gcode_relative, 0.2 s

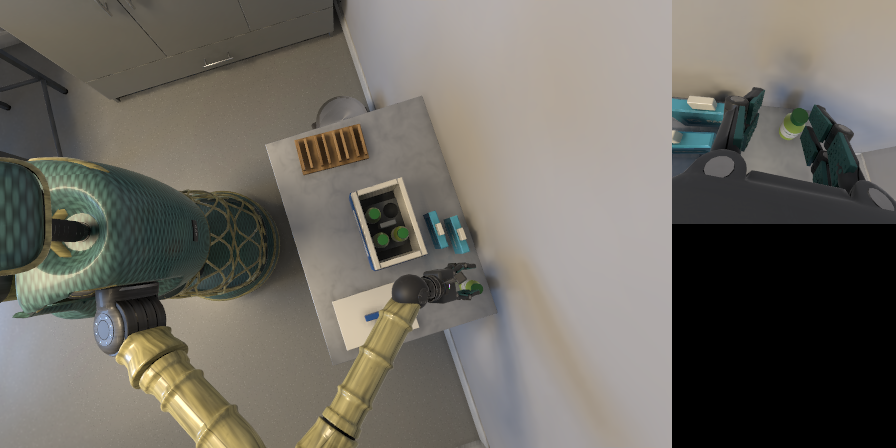R 938 -225 161, 80 0 -61, -1 -100 0, 58. Base. Camera 599 -111 1154, 0 8 -100, 99 -12 -1

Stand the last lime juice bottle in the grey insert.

G91 G1 X24.7 Y-24.6 Z-10.3 A0.0 B-0.9 C-1.3 S58.0
